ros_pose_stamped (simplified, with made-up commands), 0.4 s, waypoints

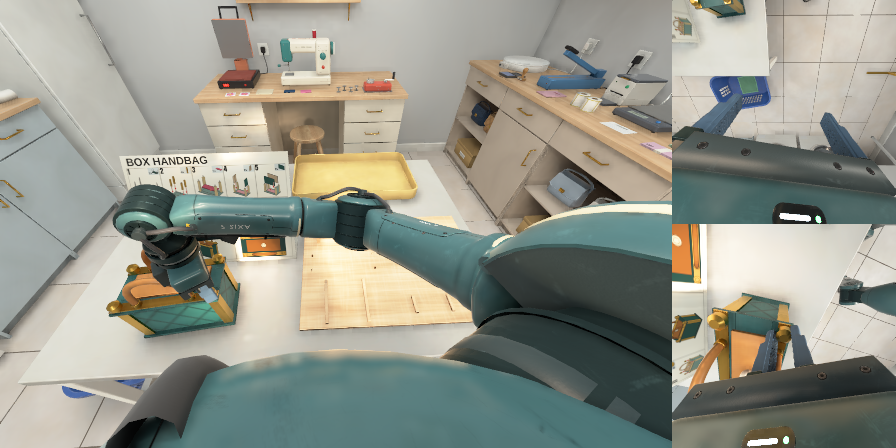R 429 64 151, 0 0 -100, -99 -10 0, 20. L 431 469 426, 1 -1 -100, -78 63 -1, 110. Base. Head -29 46. Camera 100 -39 583, 61 -34 -72, -49 -87 0
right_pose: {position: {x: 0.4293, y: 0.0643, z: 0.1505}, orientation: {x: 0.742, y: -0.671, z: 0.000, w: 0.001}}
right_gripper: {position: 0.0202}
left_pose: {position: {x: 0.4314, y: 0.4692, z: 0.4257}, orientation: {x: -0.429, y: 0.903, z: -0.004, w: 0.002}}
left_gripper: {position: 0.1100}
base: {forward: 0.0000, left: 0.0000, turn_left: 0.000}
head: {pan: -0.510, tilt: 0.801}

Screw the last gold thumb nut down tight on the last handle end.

right_pose: {position: {x: 0.4294, y: 0.0640, z: 0.1513}, orientation: {x: 0.742, y: -0.670, z: -0.002, w: 0.001}}
right_gripper: {position: 0.0352}
left_pose: {position: {x: 0.4315, y: 0.4689, z: 0.4255}, orientation: {x: -0.429, y: 0.903, z: -0.004, w: 0.002}}
base: {forward: 0.0001, left: 0.0003, turn_left: 0.000}
head: {pan: -0.508, tilt: 0.801}
